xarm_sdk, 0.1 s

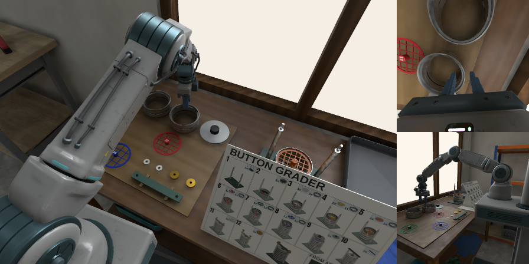R 699 14 76, 0 0 -100, 98 21 0, 33. Base. Camera 59 -264 753, 59 21 -78, 35 -94 2
arm.set_servo_cartesian([698.9, 13.8, 76.0, -179.9, 0.2, 102.2])
arm.set_gripper_position(252)
base.move(0.0, 0.0, 0.0)

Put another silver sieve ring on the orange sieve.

arm.set_servo_cartesian([699.0, 13.8, 56.8, -180.3, -0.1, 102.7])
base.move(0.2, 0.0, 0.0)
